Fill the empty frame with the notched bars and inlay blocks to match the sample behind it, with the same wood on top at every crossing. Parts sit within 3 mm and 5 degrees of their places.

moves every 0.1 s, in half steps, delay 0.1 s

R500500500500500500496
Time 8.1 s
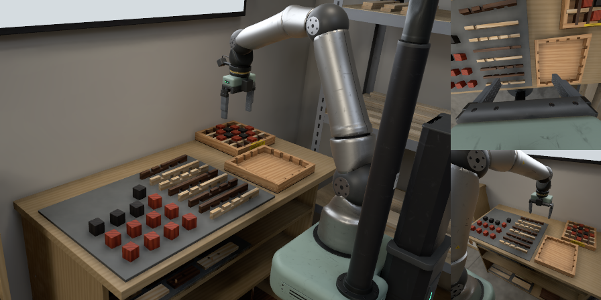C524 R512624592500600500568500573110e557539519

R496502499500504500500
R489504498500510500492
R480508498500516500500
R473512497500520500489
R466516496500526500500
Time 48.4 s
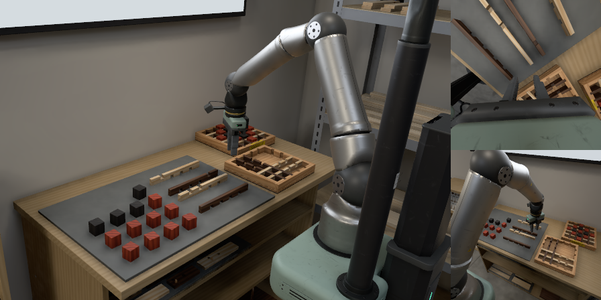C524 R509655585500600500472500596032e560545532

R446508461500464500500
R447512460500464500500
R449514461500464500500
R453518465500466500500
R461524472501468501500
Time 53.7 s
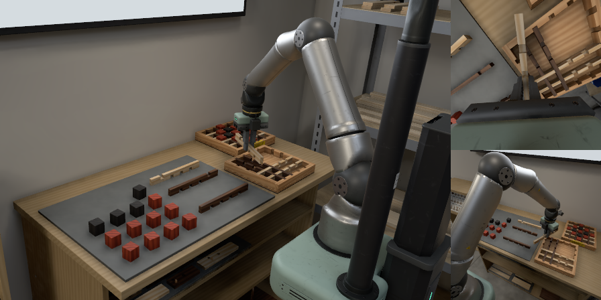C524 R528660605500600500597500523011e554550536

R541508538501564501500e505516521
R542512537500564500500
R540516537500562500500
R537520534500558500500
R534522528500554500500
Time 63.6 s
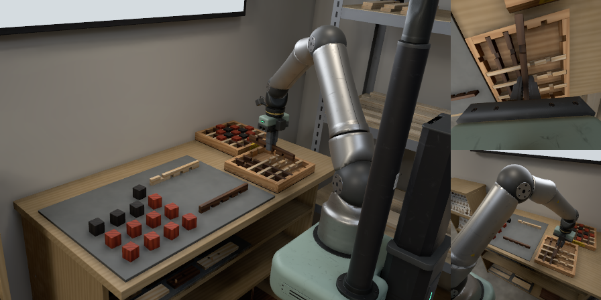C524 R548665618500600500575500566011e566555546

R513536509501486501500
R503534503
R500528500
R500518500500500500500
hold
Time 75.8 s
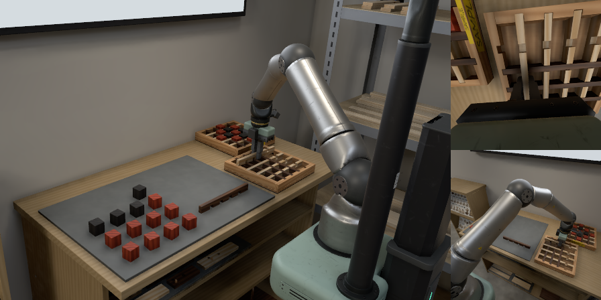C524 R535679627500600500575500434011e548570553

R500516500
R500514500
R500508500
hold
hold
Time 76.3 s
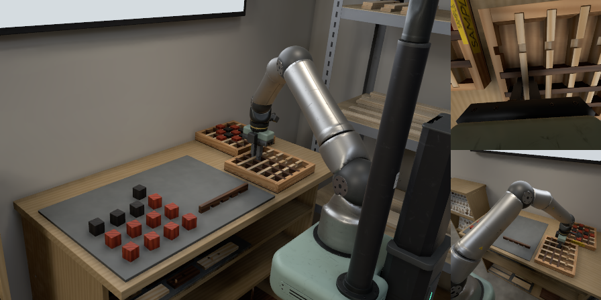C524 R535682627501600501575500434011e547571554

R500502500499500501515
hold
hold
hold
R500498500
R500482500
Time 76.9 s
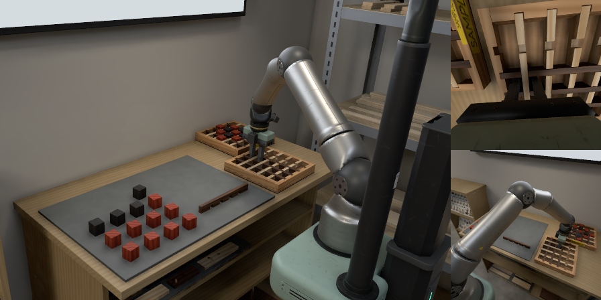C524 R535682627500600500575500434026e548571554

R499464499
R498442496
R497428489500500500503
R489418471
R480416454
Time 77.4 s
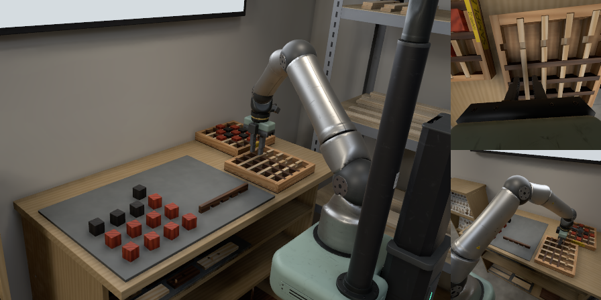C524 R535668625500600500575500434029e549562547

R472424433499502499500
R467438421
R464450412
R462460408500500500503
R460470405
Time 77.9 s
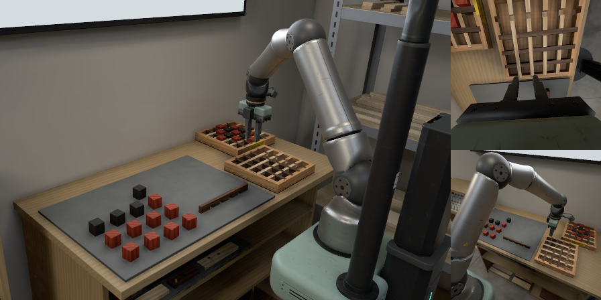C524 R526650605500600500574500433029e549546527

R459478403
R461486401
R459492400
R458500401
R459508403
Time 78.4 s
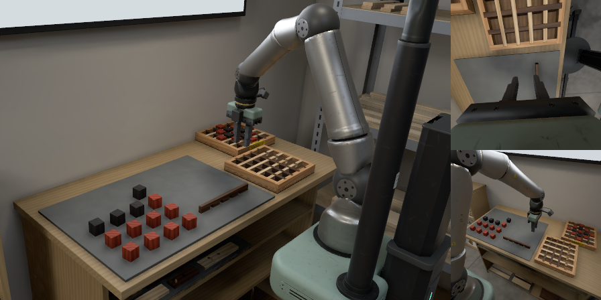C524 R515646578500600501574501433032e552537510

R464516409
R467522421
R474532440
R481540458
R492542479
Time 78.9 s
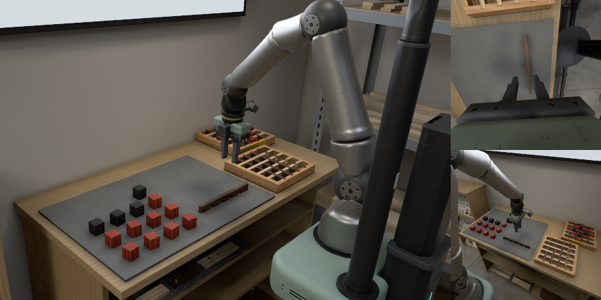C524 R506652557500600501574500433032e550536503

R498538493
R500526500
R500516500
hold
R500502500
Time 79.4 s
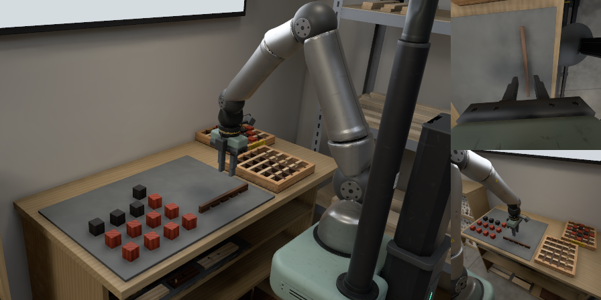C524 R506660555500600500574500433032e547537505

hold
hold
R500522500
R500546500
R499566501
R500572500
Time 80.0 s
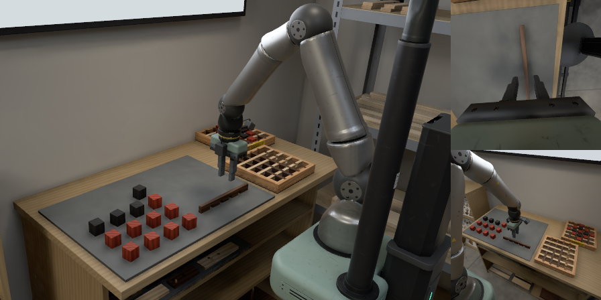C524 R505666555500600500574500433032e542541509

R500568500
R501556501
R500540500
R500526500
R500512500
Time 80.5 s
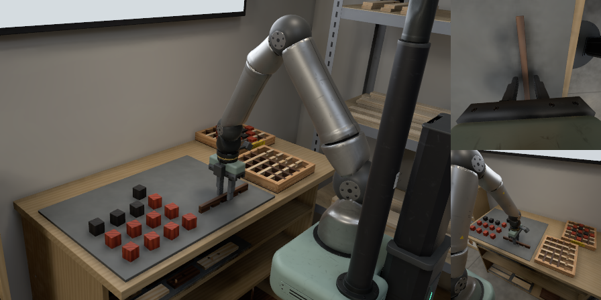C524 R505682555500600500574500433032e535547516

hold
hold
R500500500500502500468
hold
hold
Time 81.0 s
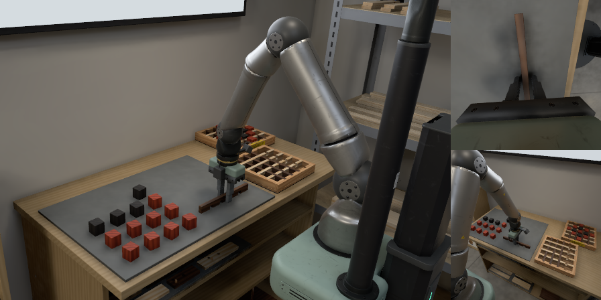C524 R506683555500600500574500432011e534548516

hold
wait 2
R500482500
R500462500500498500500
R503444503500494500500
R507436510500486500500
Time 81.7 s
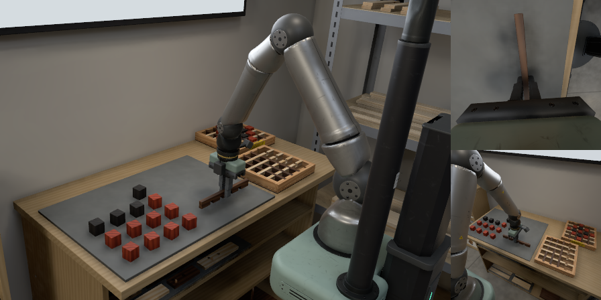C524 R506677555500600500575500433011e536545514

R519440526500476500500
R533450547499468499500
R541464559499464499500
R545474561500462500500
R546480565500462500500
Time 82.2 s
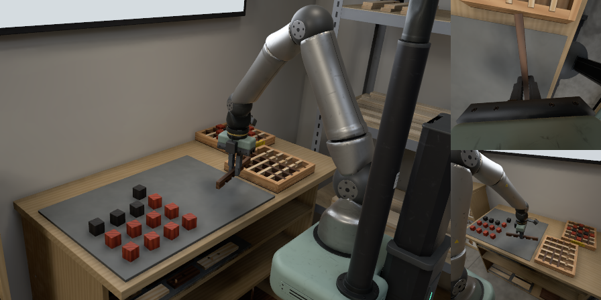C524 R515663568500600500591500459011e549540514

R548484566500462500500
R548488566500462500500
R548490566500462500500
R548494566500462500500
R548496566500462500500
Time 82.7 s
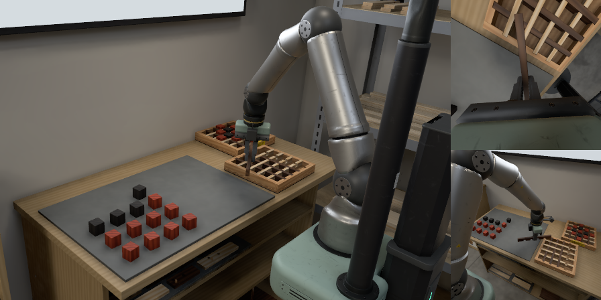C524 R528660586500600500600500495011e555542524

R548498566501462499500
R548500566501462499500
R548500566500462500500
R548502566501462501500
R548506566501462501500
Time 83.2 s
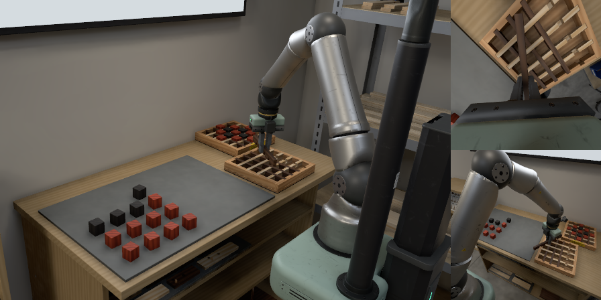C524 R541660604500600500595500531011e562547535

R548508566500464500500e533530547
R548512566500464500500
R546514565500462500500
R542518561501464499500
R539524555503468500500
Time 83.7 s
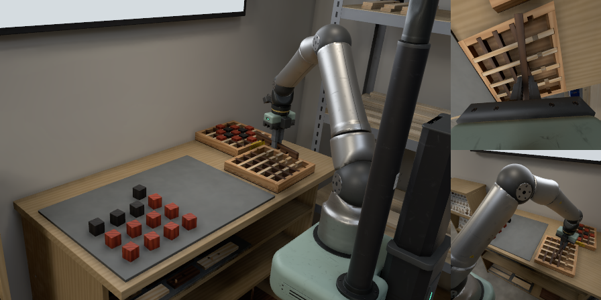C524 R554663622500600500578500562011e570556547

R530530541501472501500
R521534527500478500500
R509536514500486500500
R502536504
R500528500
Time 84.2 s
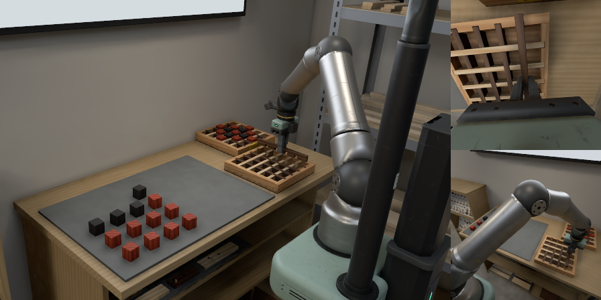C524 R559672629500600500566500575011e573563555

R500516500
R500508500
hold
R500500500
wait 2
R500502500
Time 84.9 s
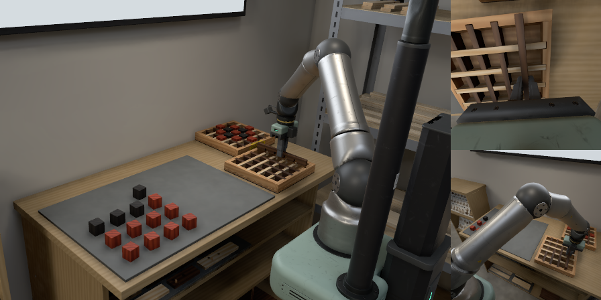C524 R559675629500600500567500575011e573564556

hold
R500506500
R500510500
R500514500
R500514500
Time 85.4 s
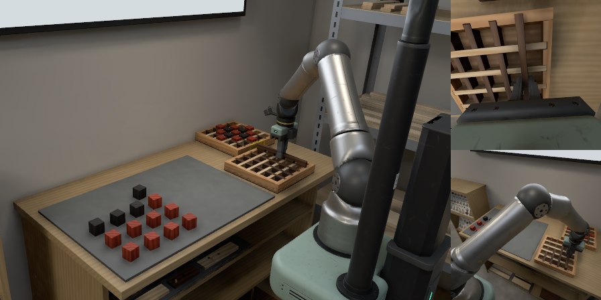C524 R559677629500600500567500575011e573565557

R500518500
R500518500
R500518500
R500514500
R500508500
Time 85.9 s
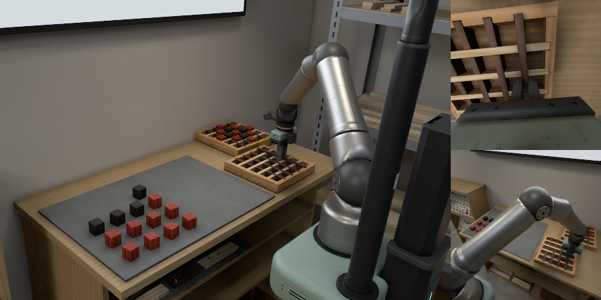C524 R559682629500600500567500575011e573568558

hold
hold
R499500499500498500515
hold
R500500500500500500500
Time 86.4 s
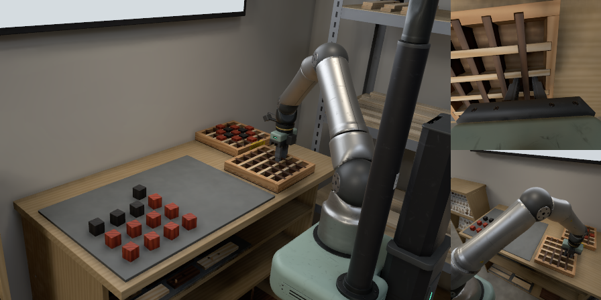C524 R559682629500600500566500575026e572568558

hold
R500490500
R500472500
R496452496500500500503
R485438489
R466434474500502500500
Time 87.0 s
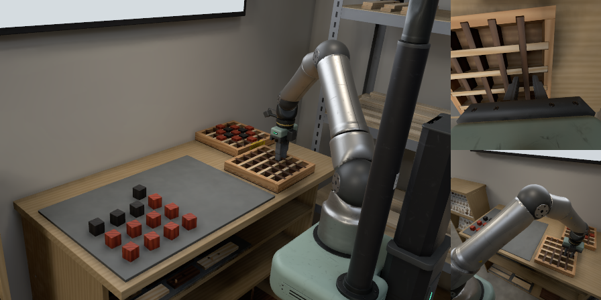C524 R558676628500600500566500575029e573565556

R446440455
R430450440500502500505
R421460435500504500500
R418470432499504499503
R417478431
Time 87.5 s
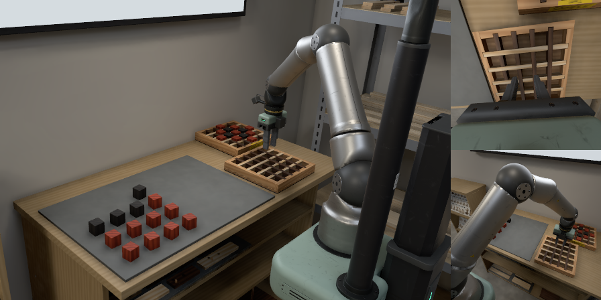C524 R541660614500600501568500573037e564551541

R417482431499502501500
R418484430499504501500
R418486430500502500505
R415490430500502500500
R414492431500502500503
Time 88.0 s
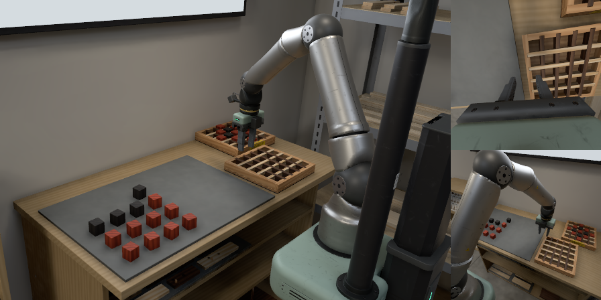C524 R518656595500600501570500572042e556545530

R415494430500502500500
R415494430500504500503
R415496430
R415500430497502500500
R415502430499502501500
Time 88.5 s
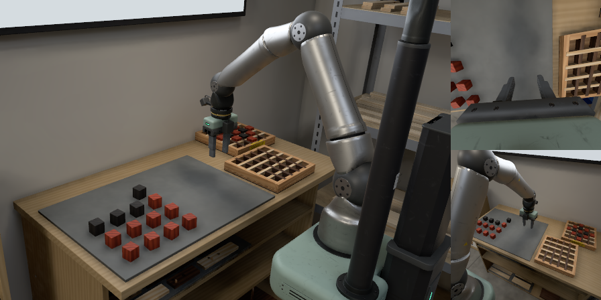C524 R494654575500600501572499570048e546545522

R415504430500502500500
R415504430500502500500
R417508431500504500500
R417512431
R420514434499502501500
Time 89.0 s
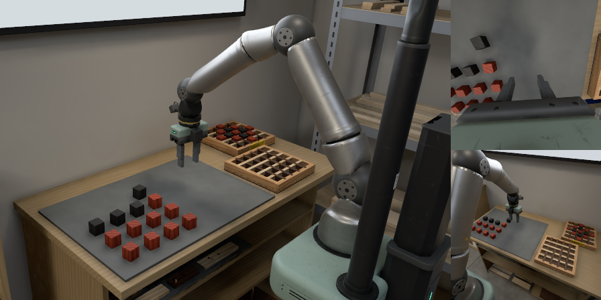C524 R471656556501600500574499567048e534548516

R425518439499502501500
R436524449
R449532458500502500500
R468536473
R487538488
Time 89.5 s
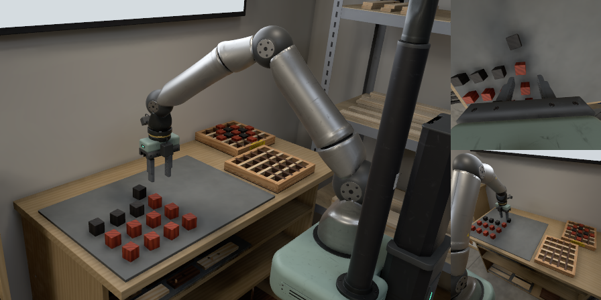C524 R454662542501600500575500566048e523555513

R497532497
R501524501
R501512501
hold
R500500500
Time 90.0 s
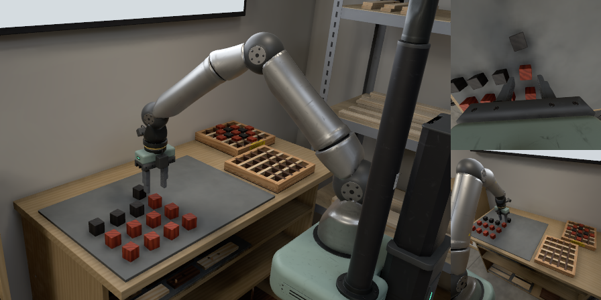C524 R453669541500600500575500566048e521557514

hold
hold
R499514501500502500500e498506509
R499528501
R499532501
R499528499
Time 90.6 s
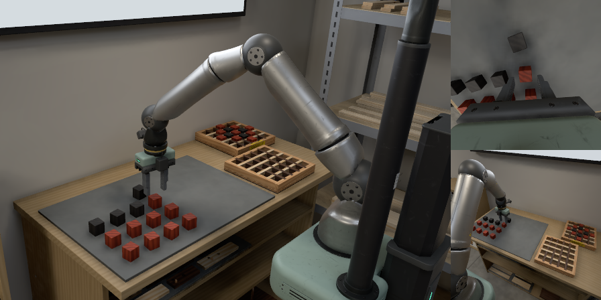C524 R452673541500600500576500565048e519559516

R500522500
R500516500
hold
R500502500
R500500500500500500460
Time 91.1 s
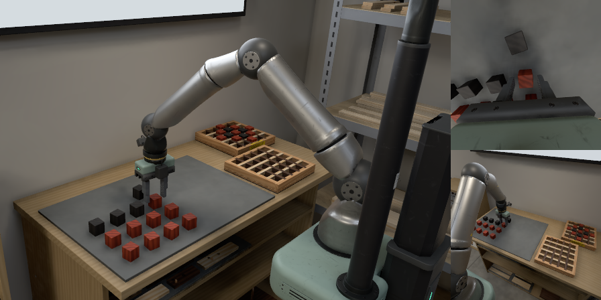C524 R452677541500600500576500565048e518561516

R500500500500500500460
R500500500500500500460
R500500500500500500490
R500500500500500500490
R500500500500500500490
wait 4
R500482500
R501462501
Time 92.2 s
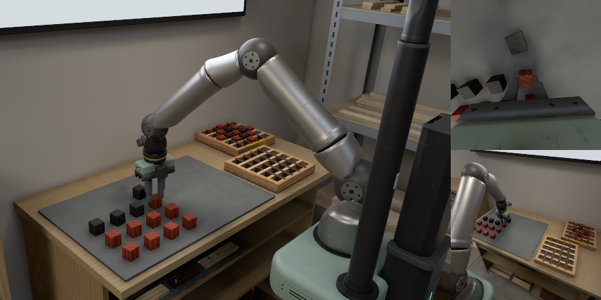C524 R452677541500600500576500565030e518561516

R503442503
R509434511
R528434534500498500500
R550444557
R564458573500496500500
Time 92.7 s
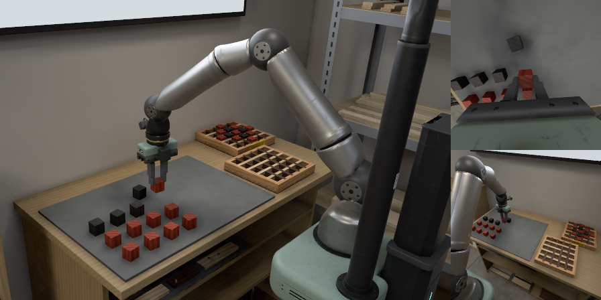C524 R457661546500600500575500566030e528552516

R568470577
R570480578
R570484581500496500500
R570486581
R570488581501496499500
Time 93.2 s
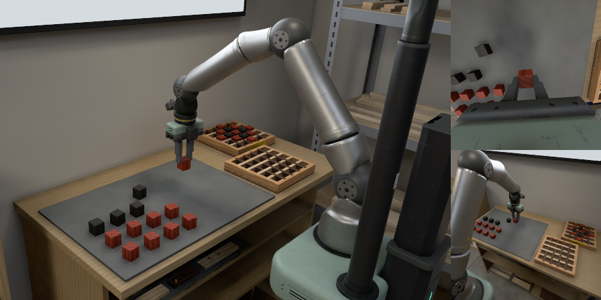C524 R476654568499600500573500569030e540548523

R570492581
R571494582500498500500
R572496581500498500500
R571498579500496500500
R570502581
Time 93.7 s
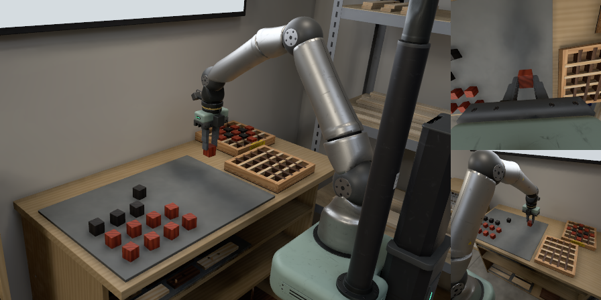C524 R493652588500600500571500570030e546549529

R571504582500498500500
R570506581501496499500
R571506579501496499500
R571510579500496500500
R570514578
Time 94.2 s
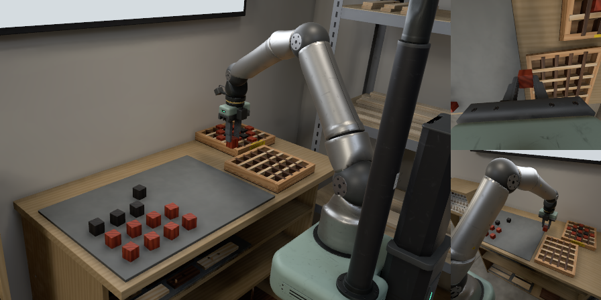C524 R515653612500600500568500573030e555555543

R562518574500498500500
R555522564
R546530551503498500500
R531536537
R516538521500498500500
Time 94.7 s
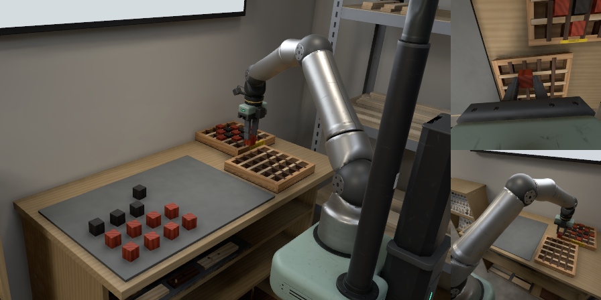C524 R530660629500600500567500574030e560564553

R505536507
R501526499
R500518497
hold
hold
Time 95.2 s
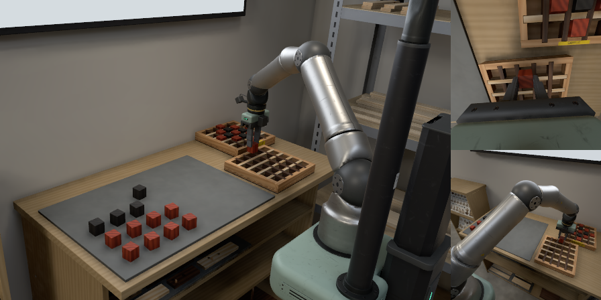C524 R531667631500600500566500575030e559567555

hold
hold
R499506501
R499514501
R499516501
R500514500
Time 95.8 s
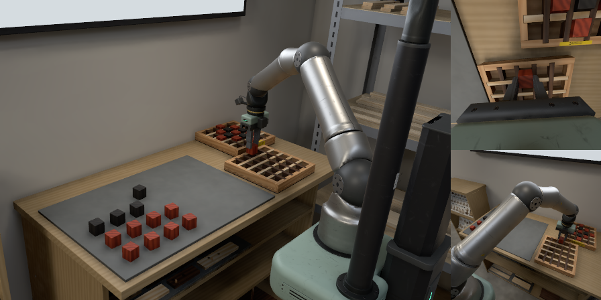C524 R531669631500600500566500575030e559568556

R500514500
R500514500
R500516500
R500520500
R500518500
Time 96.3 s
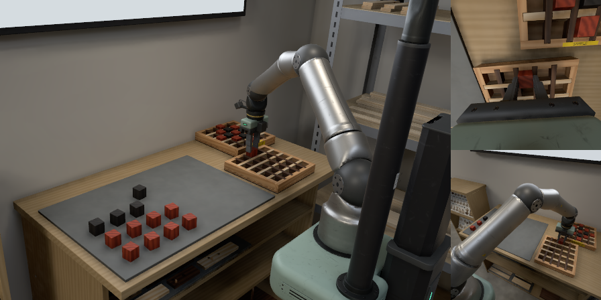C524 R531673631500600500566500575030e559570557

R500516500
R500510500
R500506500
hold
hold
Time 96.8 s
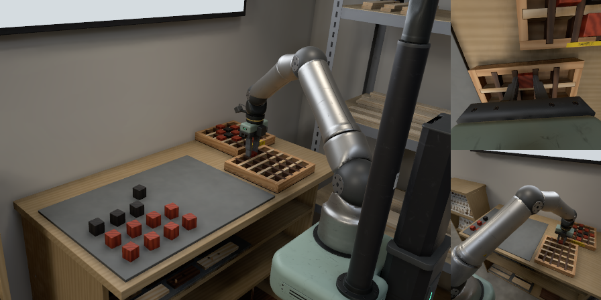C524 R531676631500600500566500575030e558571558

hold
R500500500500500500510
R500500500500500500504
R500492500
R500476500
R495458490e508476486
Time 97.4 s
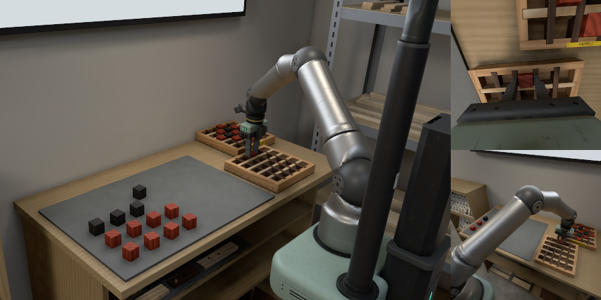C524 R531676631500600500566500575034e558571558

R486446476500502500500e506462473
R473444456500502500503
R456450435500502500500
R450460421500504500500
R447468416
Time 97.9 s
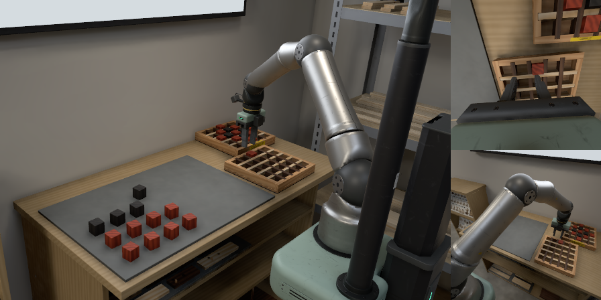C524 R524662620500600500568500574037e557558546

R446476414500502500505
R444480413499504499500
R444484410
R444488410499502501500
R444490410499502501504
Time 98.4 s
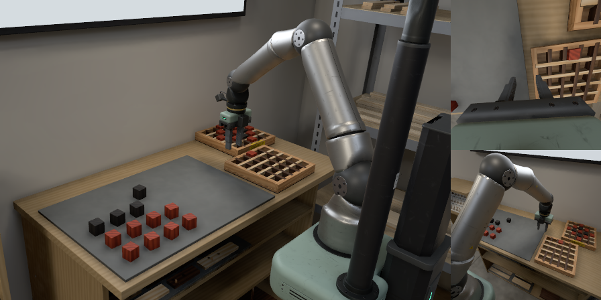C524 R509656595500600500570500572042e552548531

R443492412500504500500
R443494412
R446496412499502499500
R446500412499504499500
R443502412
